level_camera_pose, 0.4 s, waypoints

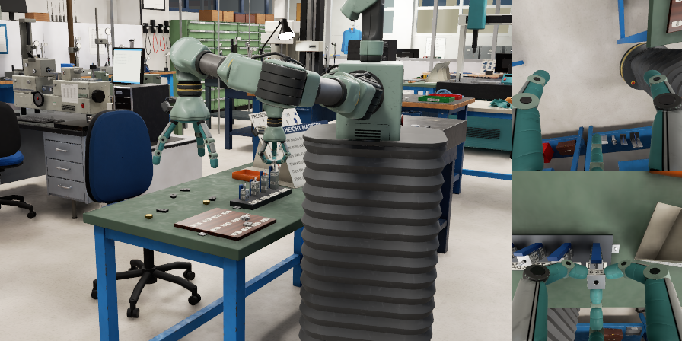R 78 472 2273, 1 100 0, 89 -1 46, 26, tips 0 -22 132, 18 10 132, -17 9 132. L -154 278 1396, 0 100 0, 22 0 97, 142, tips 0 82 147, 71 -41 147, -71 -41 147. Base. Camera 582, 0 22 98, 100 -1 0
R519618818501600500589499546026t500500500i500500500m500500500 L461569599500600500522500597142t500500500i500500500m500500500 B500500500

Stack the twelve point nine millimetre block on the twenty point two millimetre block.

R519620818501600500589499546010t500503499i498498499m502499499
